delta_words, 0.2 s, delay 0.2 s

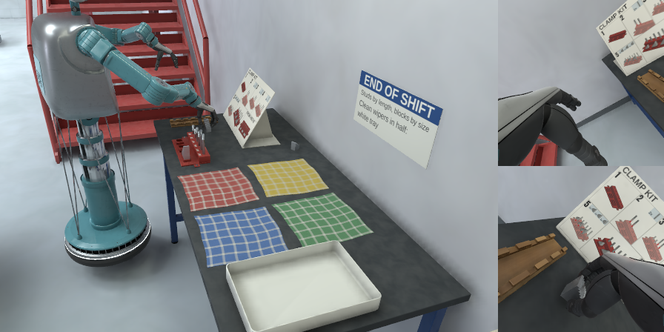R -199 802 1860, 0 100 0, 92 0 40, 33, tips 15 22 124, 21 70 126, 4 71 125. L -439 585 2132, 0 100 0, -84 0 -55, 96, tips 15 12 123, 21 -106 124, 4 -106 125. Base. Camera 834, 1 49 87, 100 -2 0

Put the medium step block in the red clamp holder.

R right 0 close 13t500506500i500493500m500492500
